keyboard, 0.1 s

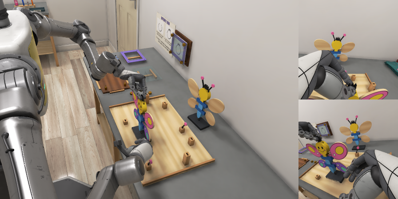R -36 723 631, -43 65 63, 82 0 57, 35, tips 14 25 134, 25 76 135, 7 76 135, -11 44 72. L -3 640 865, 34 66 -67, -90 1 -44, 0, tips 17 -40 134, 18 -57 135, 7 -48 68, -11 -47 60. Base. Camera 901, 3 60 80, 100 -4 0

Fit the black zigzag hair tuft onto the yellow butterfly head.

R> x1
